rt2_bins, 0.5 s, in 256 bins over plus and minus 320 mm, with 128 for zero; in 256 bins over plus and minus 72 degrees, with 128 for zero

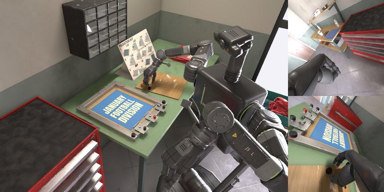R 56 -598 64, 0 0 -100, 99 14 0, 33, tips 15 23 124, 24 71 125, 7 71 125, -10 40 66, -21 39 60. L 502 246 402, 0 0 -100, -100 0 0, 0, tips 13 -49 121, 21 -45 123, 5 -50 125, -12 -51 122, -28 -88 110. Base. Camera 780 520 975, -41 -67 -61, -87 49 5

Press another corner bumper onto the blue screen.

0 129 128 120 128 128 128 167 128 128 128 128 128 128 128 128 128 128 128 128 128 128 128 128 128 128 128 128 128 253 128 128 128 128 128 128 128 128 128 128 128 128 128 128 128 128 128 128
